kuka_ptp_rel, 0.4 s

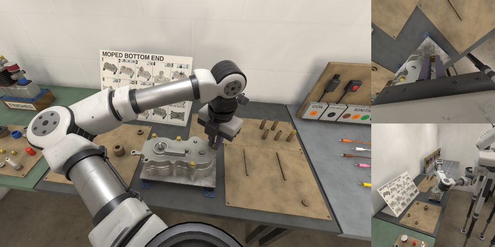R joints -59 96 72 130 73 99 140, 583 -41 971, -1 0 -100, -55 -83 1, 12. Torso joints 594. Base. Camera 251 10 1388, 70 8 -71, 12 -99 0

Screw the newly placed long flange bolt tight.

PTP_REL {A1 -0.04, A2 0.45, A3 0.22, A4 -0.02, A5 -0.13, A6 -0.35, A7 3.13}
GRIP(26.7)
